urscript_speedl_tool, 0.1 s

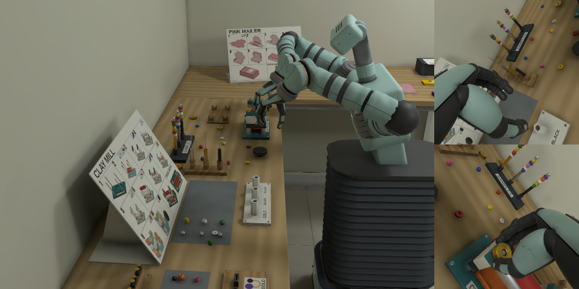R 171 660 1709, 0 100 0, -99 0 -13, 18, tips 9 24 104, 21 52 105, 4 56 106. L 154 555 1311, 0 100 0, 86 0 -52, 40, tips 12 -13 104, 20 -66 105, 5 -66 105. Base. Camera 783, -1 43 90, 100 2 0

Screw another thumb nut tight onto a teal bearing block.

speedl(in_tool([0.011, 0.005, 0.000, 0.00, 0.00, 0.69]), a=5) # right
rq_move(255) # right
set_thumb([0.006, 0.023, -0.017]) # right
set_index([-0.002, -0.013, -0.006]) # right
set_middle([0.001, -0.012, -0.013]) # right
speedl(in_tool([-0.004, 0.000, 0.003, 0.00, 0.00, 0.00]), a=5) # left
rq_move(129) # left
set_thumb([0.000, 0.000, 0.000]) # left
set_index([0.000, 0.000, 0.000]) # left
set_middle([0.000, 0.000, 0.000]) # left
set_base([0.000, 0.000, 0.00])
